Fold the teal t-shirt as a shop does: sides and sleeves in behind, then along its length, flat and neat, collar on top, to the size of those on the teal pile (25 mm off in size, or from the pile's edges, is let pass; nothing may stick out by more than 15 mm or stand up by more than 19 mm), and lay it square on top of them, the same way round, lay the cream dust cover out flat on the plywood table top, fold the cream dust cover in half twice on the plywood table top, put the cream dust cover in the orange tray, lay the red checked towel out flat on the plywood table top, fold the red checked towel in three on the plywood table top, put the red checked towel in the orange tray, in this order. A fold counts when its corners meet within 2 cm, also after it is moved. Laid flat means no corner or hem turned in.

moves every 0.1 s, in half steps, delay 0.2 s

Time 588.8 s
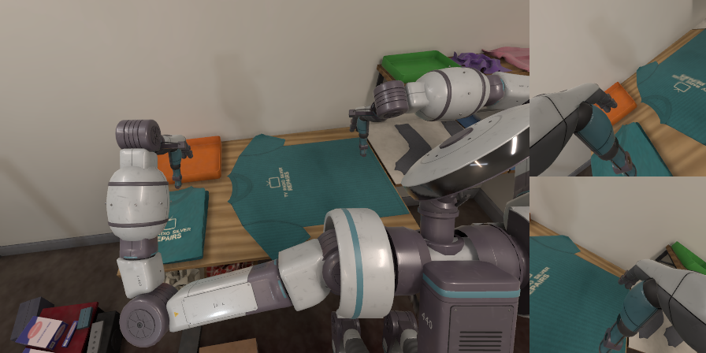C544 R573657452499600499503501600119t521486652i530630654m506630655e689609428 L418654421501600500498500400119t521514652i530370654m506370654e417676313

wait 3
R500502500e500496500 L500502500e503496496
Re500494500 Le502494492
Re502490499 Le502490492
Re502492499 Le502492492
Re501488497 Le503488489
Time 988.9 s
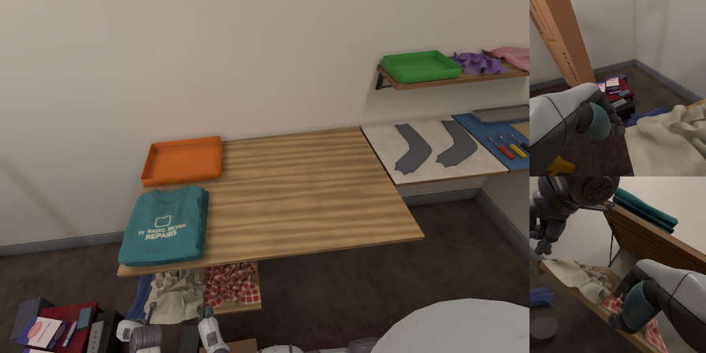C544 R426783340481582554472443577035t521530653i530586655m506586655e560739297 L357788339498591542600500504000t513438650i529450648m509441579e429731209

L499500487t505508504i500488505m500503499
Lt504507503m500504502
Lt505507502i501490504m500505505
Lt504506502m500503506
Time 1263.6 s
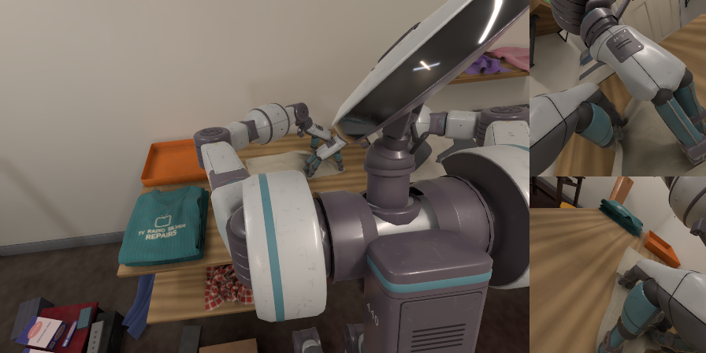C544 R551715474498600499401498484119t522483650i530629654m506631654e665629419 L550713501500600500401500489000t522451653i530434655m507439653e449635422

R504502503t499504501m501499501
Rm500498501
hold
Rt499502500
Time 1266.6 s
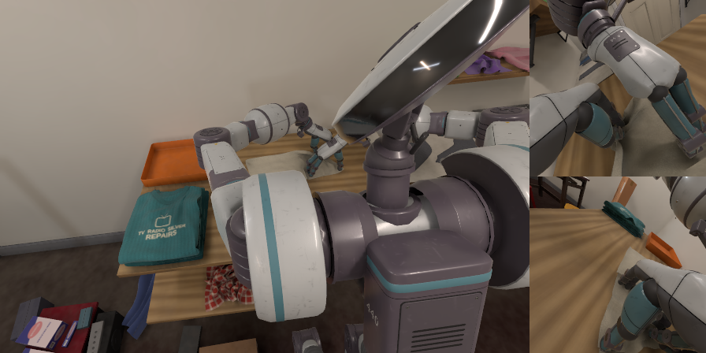C544 R552715475498600500402498482116t522492653i530629654m506628655e665629420 L550713501500600500401500489000t522451653i530434655m507439653e449635422

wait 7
Rm500500499
hold
hold
Rt502501500
hold
hold
Rm500500501
hold
Rt501500500
hold
hold
Rm500501500
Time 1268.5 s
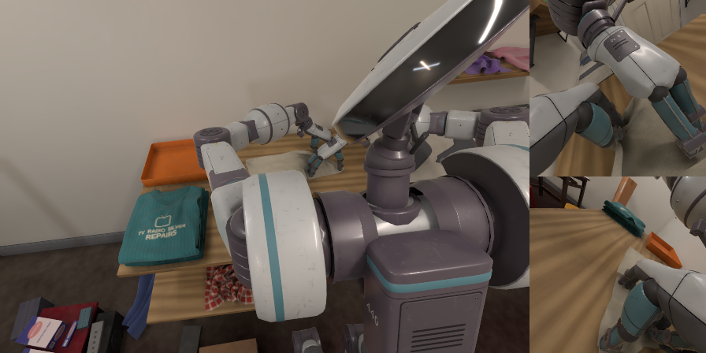C544 R552715475498600500402498482116t522493652i530629654m506629655e665629420 L550713501500600500401500489000t522451653i530434655m507439653e449635422

hold
Rt500501500
hold
hold
hold
hold
hold
hold
hold
hold
hold
Rt499500500
hold
hold
hold
Rm500499500
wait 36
Rt500501500
hold
hold
hold
hold
R500496500t499508503i500495501m500498500
R499492498499500498500t499507502i500492501m500495500
R497486499499502498500t499506501i500492501m500492500
R495480498i500495500m500495500
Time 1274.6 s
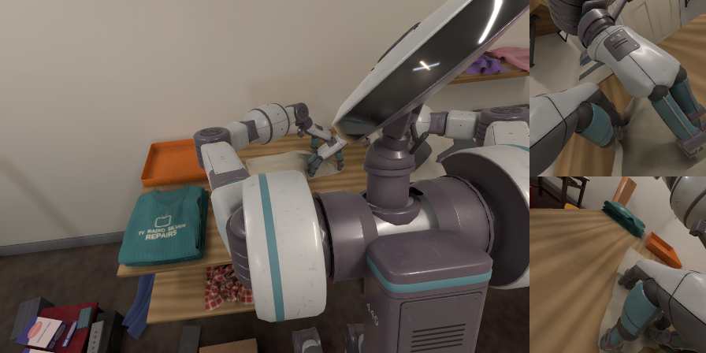C544 R552714475498600499402498482107t521497654i530624655m506627654e665629420 L550713501500600500401500489000t522451653i530434655m507439653e449635422

R492478498i500496500m500495500
R486480496t500503500
R477484497t501519501i500488501m500492500
R471484498t500499500i500499500m500498500
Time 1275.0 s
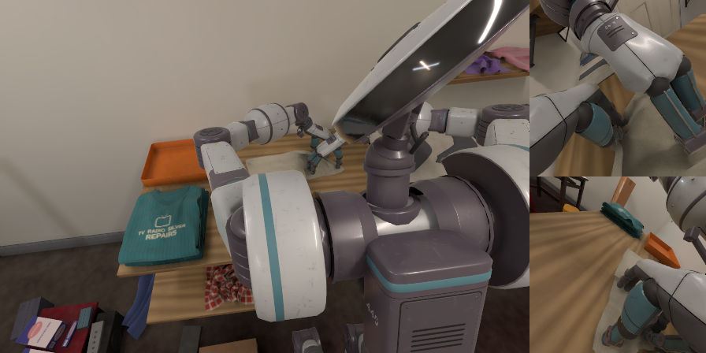C544 R550710474499600499402499483098t521500654i530617655m506620654e665627420 L550713501500600500401500489000t522451653i530434655m507439653e449635422

R469488497i500502500m500499500
R468494495i500506499e483492514
R468500495t500495499
R469504494
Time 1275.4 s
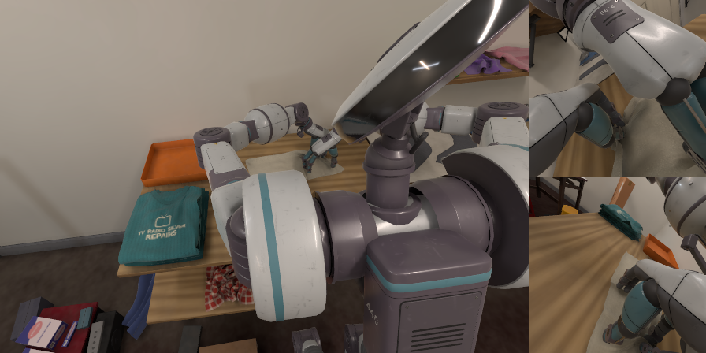C544 R544708473499600499402499483095t521500654i530616655m506617654e662626423 L550713501500600500401500489000t522451653i530434655m507439653e449635422

R475508496
R477510497
R482510496
R487508498
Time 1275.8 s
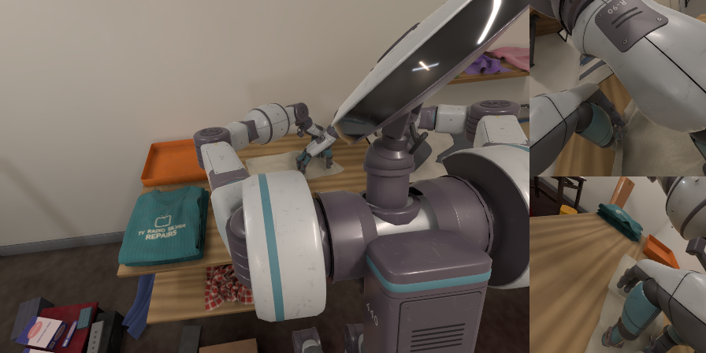C544 R539709472499600499402499483098t521499653i530617654m506617654e658627425 L550713501500600500401500489000t522451653i530434655m507439653e449635422

R495506498
hold
R500500500
hold
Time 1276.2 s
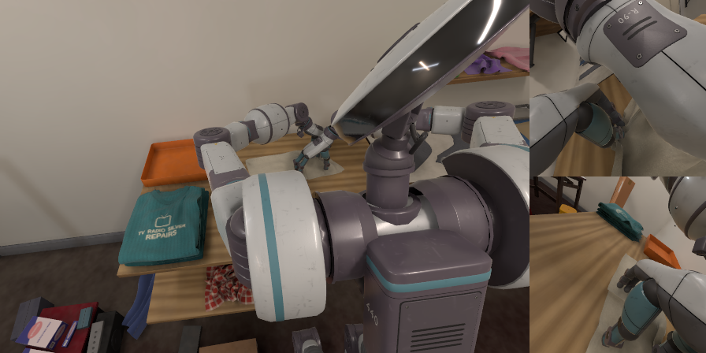C544 R537710472499600499402499483098t521499653i530617654m506617654e657628425 L550713501500600500401500489000t522451653i530434655m507439653e449635422

hold
R500506500502502499500
R500514500503502501500
R500518500
R502518499
hold
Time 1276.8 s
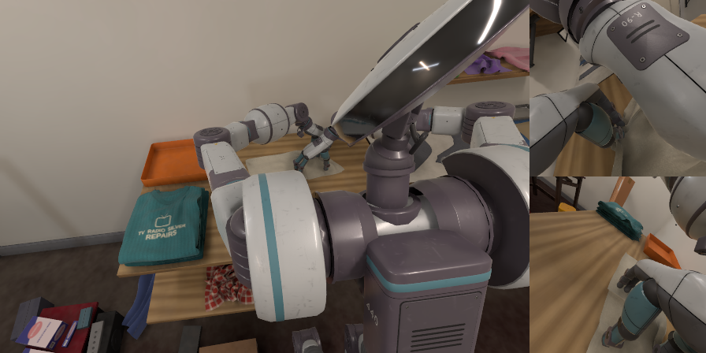C544 R537712472498600500401499484098t521499653i530617654m506617654e657629425 L550713501500600500401500489000t522451653i530434655m507439653e449635422

R500504500
hold
hold
hold
R500502500
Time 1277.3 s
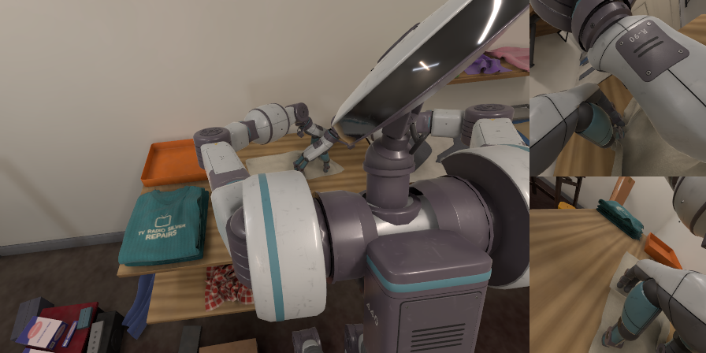C544 R537714472498600500401498484098t521499653i530617654m506617654e657630425 L550713501500600500401500489000t522451653i530434655m507439653e449635422

hold
R500504500
R500504500
R500506500
R500504500
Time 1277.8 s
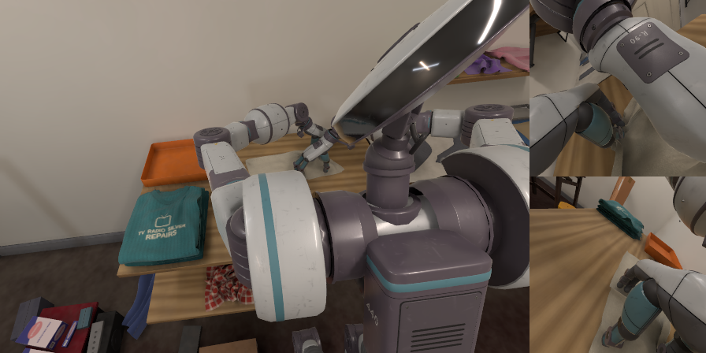C544 R537714472498600500401498484098t521499653i530617654m506617654e657630425 L550713501500600500401500489000t522451653i530434655m507439653e449635422

R500504500
R500504500
hold
R500504500t501500500m500501500
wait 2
R502504499t501497500i500503500m500505500
R507504501t501493500i500507500m500509500
R510504501t501488498i500508500m500514500
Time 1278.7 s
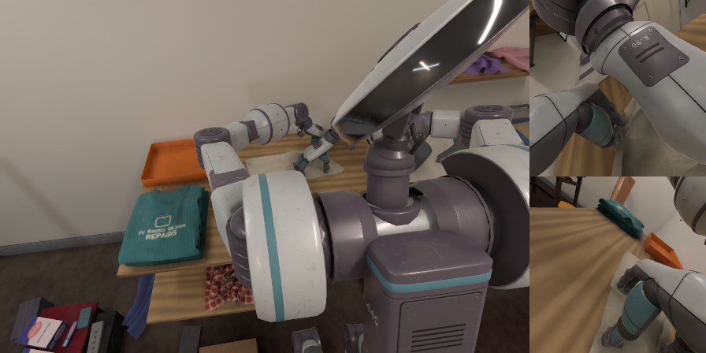C544 R537715472498600500401498483099t521498653i530618654m506618654e657630425 L550713501500600500401500489000t522451653i530434655m507439653e449635422

R511504503t501488497i500503501m500513500
R508504502t500490497i500504500m500510500
R506504503
R505504502t499501501i500502499
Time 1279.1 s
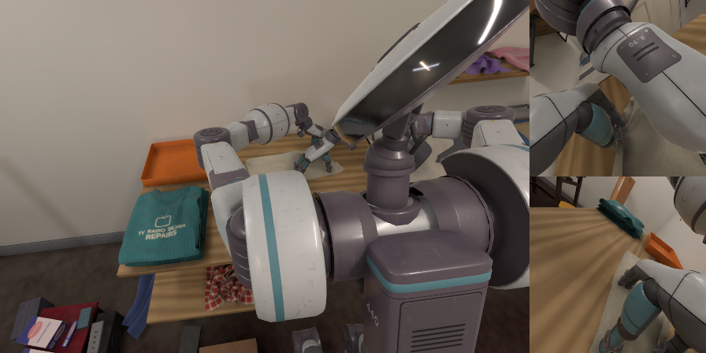C544 R539715473498600500401498484119t522485651i530626655m506632654e658631424 L550713501500600500401500489000t522451653i530434655m507439653e449635422

Rt499504502m499500500
R503502501m499498500
Rt500504501m500496500
R501504502t500504501m500496500
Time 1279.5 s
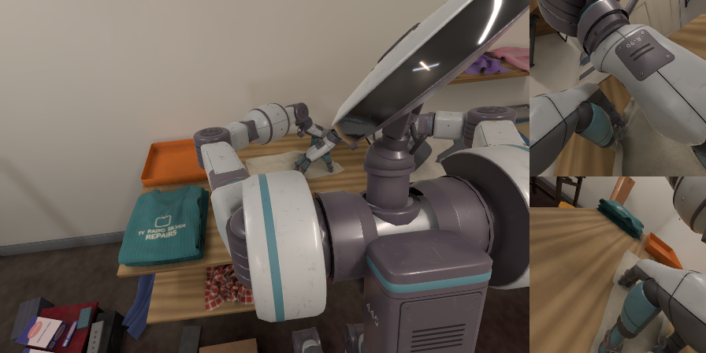C544 R539715473498600500401498484119t521485652i530628654m505634654e658631424 L550713501500600500401500489000t522451653i530434655m507439653e449635422

Rm500495500
Rt500503501m500495501
hold
Rm500496501
Rt500503501m500496501
Rm500496501
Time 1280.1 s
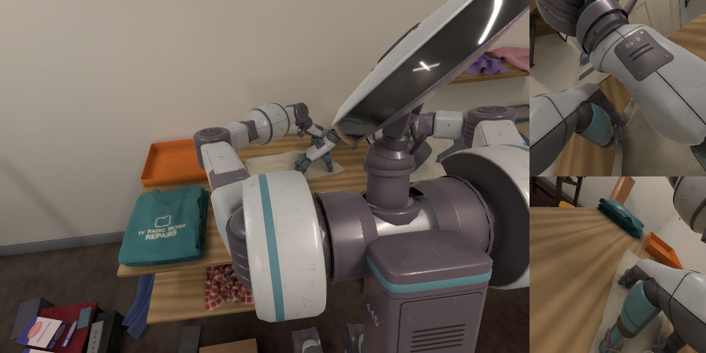C544 R539715473498600500401498484119t521488652i530628654m506629654e658631424 L550713501500600500401500489000t522451653i530434655m507439653e449635422

hold
Rm500496501
hold
R500498500
R501492502
R501486502499498498500t500501500m501498500
R501482502t500499500m500501500
R503480501t500498499m500503499
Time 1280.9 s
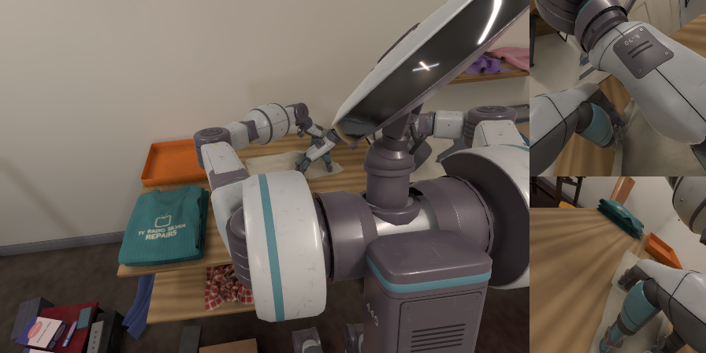C544 R540714473498600500401498483116t521490653i530628654m506626655e658630424 L550713501500600500401500489000t522451653i530434655m507439653e449635422

R504480500
R503484501
R501492502t500499500
hold
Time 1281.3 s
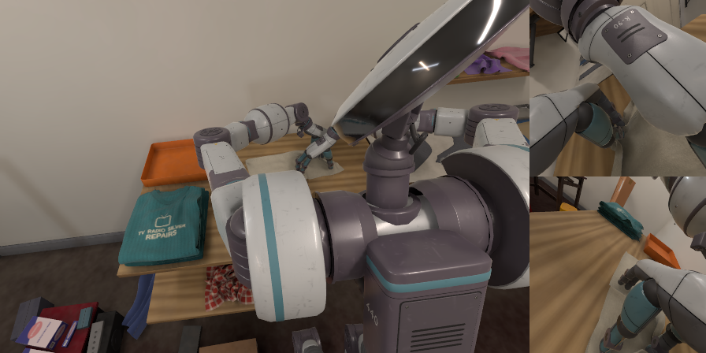C544 R540710473499600500402499483119t522489652i530628654m506628654e659628424 L550713501500600500401500489000t522451653i530434655m507439653e449635422

hold
hold
R503500501t500506501i500493501m500496500
R505500502t500510501i500490501m500492500
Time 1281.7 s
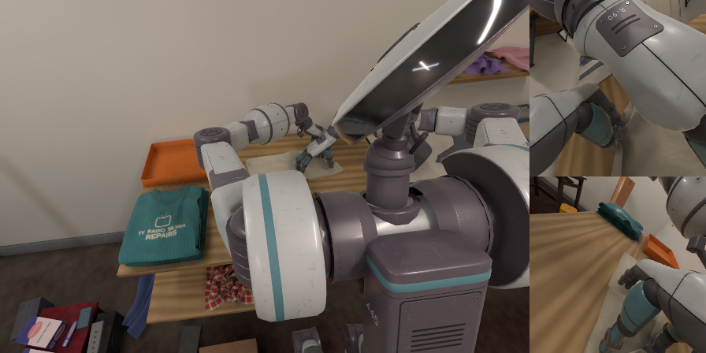C544 R540709473499600500402499483119t521488652i530628654m506628654e659628424 L550713501500600500401500489000t522451653i530434655m507439653e449635422

R510500501t500512500i500488500m500490500
R513500502t500511500i500490500m500489500
R515500503498498501500t500510500i500490500m500489500
R516500505t500510500i500490500m500489500
